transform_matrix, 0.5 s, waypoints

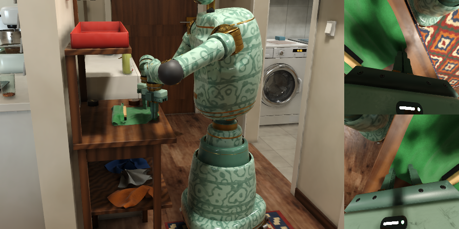R 375 -96 795, 0 1 -100, 70 72 1, 36. L 369 106 811, 1 0 -100, -71 70 -1, 2. Base. Camera 567 1635 1324, -17 -93 -31, -98 18 0
right matrix: -0.716 0.698 0.004 0.375 0.698 0.716 0.015 -0.096 0.007 0.013 -1.000 0.795; gripper: 0.036
left matrix: -0.703 -0.711 0.007 0.369 -0.711 0.703 -0.004 0.106 -0.002 -0.008 -1.000 0.811; gripper: 0.002
base: 0.000 0.000 0.000

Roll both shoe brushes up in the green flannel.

right matrix: -0.717 0.697 0.005 0.376 0.697 0.717 0.015 -0.095 0.007 0.014 -1.000 0.790
left gripper: 0.000
